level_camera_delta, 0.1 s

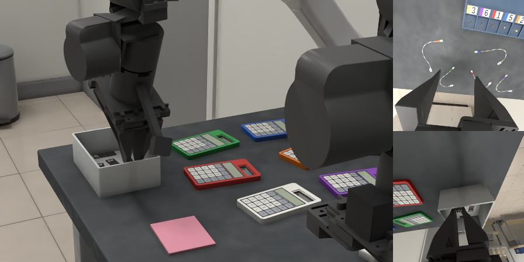R -84 402 832, -20 93 31, -87 -2 -49, 14. L 200 322 420, 2 100 -1, 39 -2 -92, 75. Camera 434, 1 39 92, 100 -1 0

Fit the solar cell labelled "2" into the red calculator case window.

R501500501500500499499 L500500500
